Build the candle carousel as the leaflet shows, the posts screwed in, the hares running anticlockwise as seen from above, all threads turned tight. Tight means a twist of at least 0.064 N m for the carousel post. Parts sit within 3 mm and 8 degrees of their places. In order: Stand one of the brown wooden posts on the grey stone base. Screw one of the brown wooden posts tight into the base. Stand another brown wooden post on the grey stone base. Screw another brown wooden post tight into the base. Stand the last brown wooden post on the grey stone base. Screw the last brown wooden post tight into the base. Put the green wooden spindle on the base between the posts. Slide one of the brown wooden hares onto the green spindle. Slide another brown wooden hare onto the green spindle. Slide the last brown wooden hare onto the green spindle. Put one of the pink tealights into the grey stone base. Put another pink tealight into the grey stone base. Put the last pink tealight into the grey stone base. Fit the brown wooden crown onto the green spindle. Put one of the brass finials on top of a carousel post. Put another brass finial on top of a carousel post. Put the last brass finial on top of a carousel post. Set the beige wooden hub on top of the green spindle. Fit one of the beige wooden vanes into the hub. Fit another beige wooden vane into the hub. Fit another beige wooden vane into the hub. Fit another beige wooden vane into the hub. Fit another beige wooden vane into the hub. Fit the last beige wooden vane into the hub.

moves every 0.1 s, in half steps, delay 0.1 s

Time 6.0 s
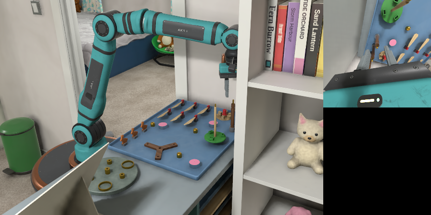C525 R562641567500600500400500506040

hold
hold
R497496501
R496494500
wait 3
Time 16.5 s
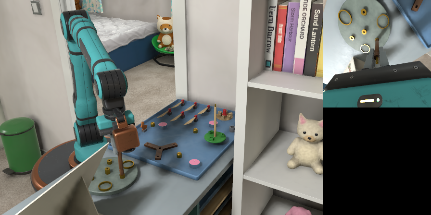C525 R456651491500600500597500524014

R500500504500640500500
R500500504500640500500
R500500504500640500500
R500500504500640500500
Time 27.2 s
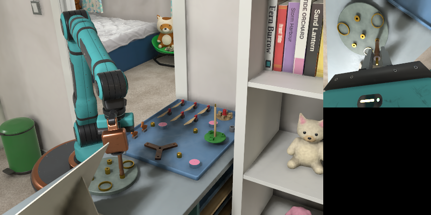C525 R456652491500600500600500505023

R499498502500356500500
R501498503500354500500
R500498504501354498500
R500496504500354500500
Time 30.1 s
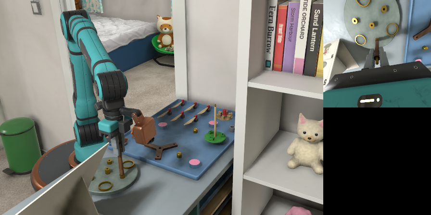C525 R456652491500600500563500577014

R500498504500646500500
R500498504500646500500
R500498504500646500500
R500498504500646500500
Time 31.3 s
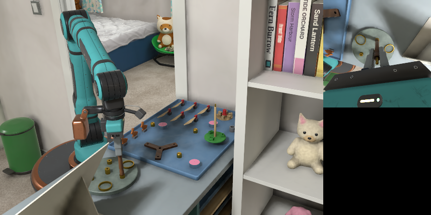C525 R456652491500600500494500400014

R500498504500644500500
R500498504500616500500
R501498503500572500500
hold
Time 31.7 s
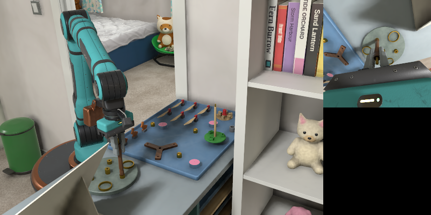C525 R456652491500600500424500435014

hold
hold
hold
R500498504500500500510
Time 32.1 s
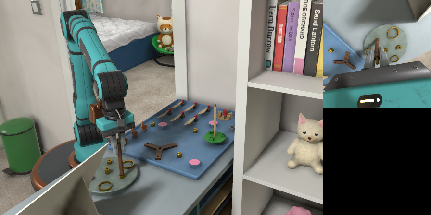C525 R456652491500600500416500446014

R500498504500500500509
hold
hold
R499496502500488500500
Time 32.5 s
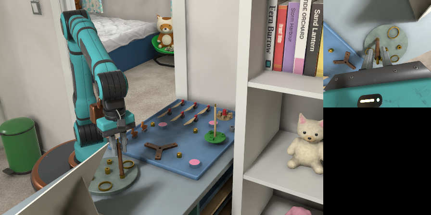C525 R456652492500600500416500446023

R499496502500448500500
R499496502500404500500
R499498502500372500500
R499498502500358500500
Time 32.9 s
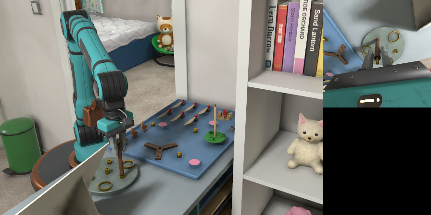C525 R456652492500600500437500422023

R499498502500356500500
R499496502500354500500
R501496503500354500500
R501496503498354499500
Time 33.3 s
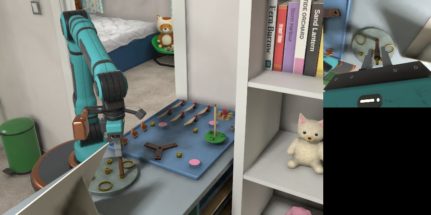C525 R456652491500600500515500401023

R500498504498356499500
R498498504498356499500
R498498504500356500500
R499496502500354500500
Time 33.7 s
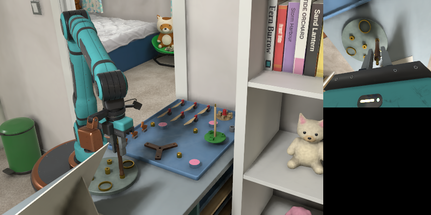C525 R456652492500600500584500445023

R499496502500354500500
R499496502498354499500
R499498502498356499500
R499498502500356500500
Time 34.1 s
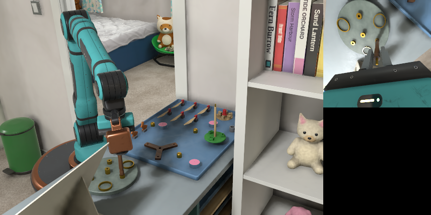C525 R456652491500600500597500526023

R499498502500356500500
R499496502500354500500
R498496504501354498500
R500496504500354500500
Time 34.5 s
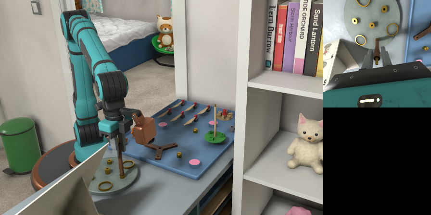C525 R456652491500600500546501589023

R501496503500356500500
R501496503500356500500
R499496502502356501500
R499498502502364501500
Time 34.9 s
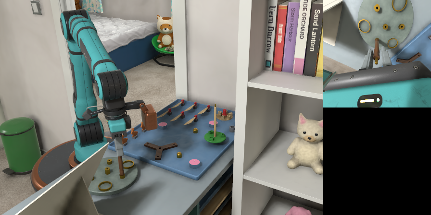C525 R456652492500600499475501597023

R499498502500406500500
R499498502500450500500
hold
hold
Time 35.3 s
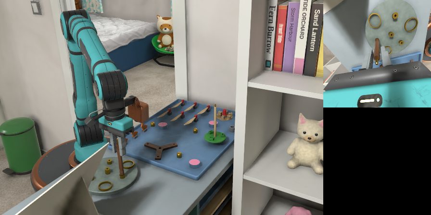C525 R456652491500600500423500564023

hold
R501496503500500500477
hold
hold
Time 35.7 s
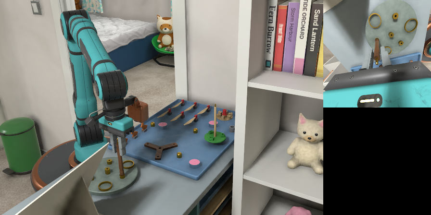C525 R456652491500600500422500563015

hold
R498498504
R498498504500530500500
R498498504500576500500
R498498504500616500500
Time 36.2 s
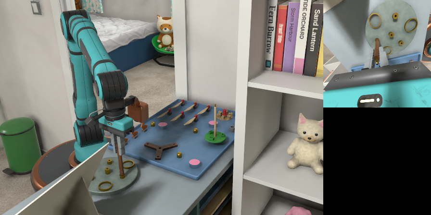C525 R456652491500600500423500563014

R498498504500636500500
R498498504500644500500
R498498504500646500500
R498498504500646500500
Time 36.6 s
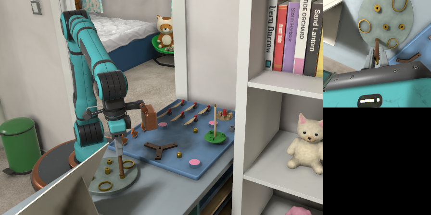C525 R456652491500600500484500599014

R498498504500646500500
R498498504500646500500
R500498504500646500500
R500498504500646500500
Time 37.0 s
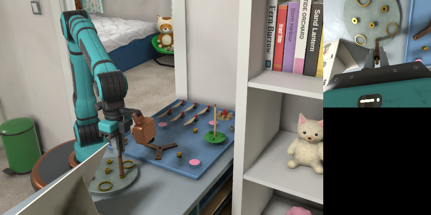C525 R456652491500600500563500578014

R500498504500646500500
R500498504500646500500
R500498504500646500500
R500498504500646500500
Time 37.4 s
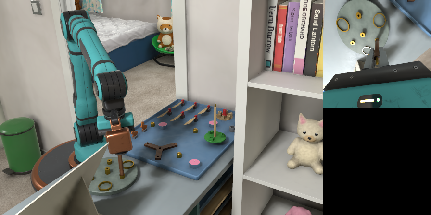C525 R456652491500600500600500505014

R500498504500646500500
R500498504500646500500
R500498504500646500500
R500498504500646500500
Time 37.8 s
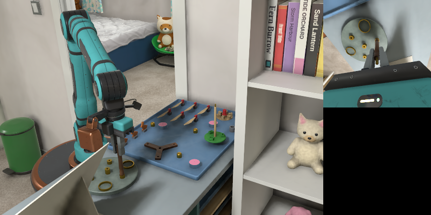C525 R456652491500600500571500429014

R500498504500646500500
R500498504500646500500
R500498504500646500500
R500498504500646500500
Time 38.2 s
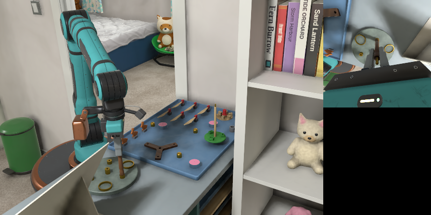C525 R456652491500600500495500400014

R501498503500646500500
R501498503500618500500
R501498503500572500500
R501498503500530500500
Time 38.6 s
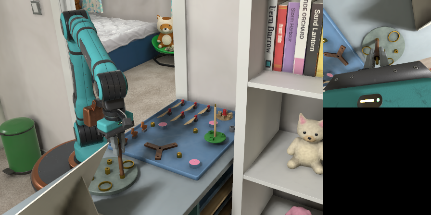C525 R456653491500600500424500435014

hold
hold
hold
R501498503500500500510
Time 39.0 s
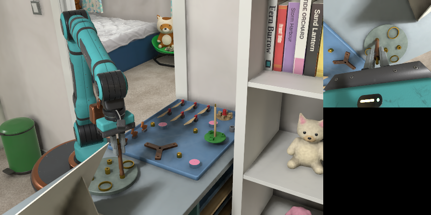C525 R456653491500600500416500446014

R501498503500500500509
hold
hold
R498496504500488500500
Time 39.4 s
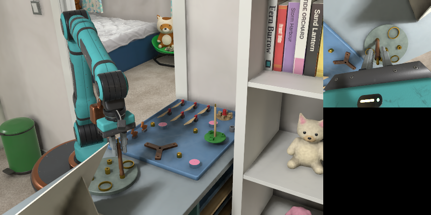C525 R456653491500600500416500446023

R498496504500448500500
R498496504500404500500
R499498502500372500500
R499498502500358500500
